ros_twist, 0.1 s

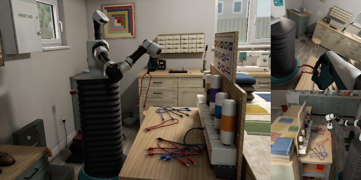R 361 -307 334, -26 6 -96, 27 96 -1, 0, tips 18 36 107, 19 50 108, 7 45 63, -10 43 56, -22 42 51. Base. Camera 136 -1944 593, 7 97 -22, 100 -8 -4

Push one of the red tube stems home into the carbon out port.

twist: {linear: {x: 0.006, y: 0.000, z: -0.002}, angular: {x: 0.00, y: 0.00, z: 0.00}}
gripper: {position: 0.001}
thumb: {thumb_x: 0.000, thumb_y: 0.000, thumb_z: 0.000}
index: {index_x: 0.000, index_y: 0.000, index_z: 0.000}
middle: {middle_x: 0.000, middle_y: 0.000, middle_z: 0.000}
ring: {ring_x: 0.000, ring_y: 0.000, ring_z: 0.000}
little: {little_x: 0.000, little_y: 0.000, little_z: 0.000}
cmd_vel: {linear: {x: 0.004, y: 0.007}, angular: {z: -0.02}}
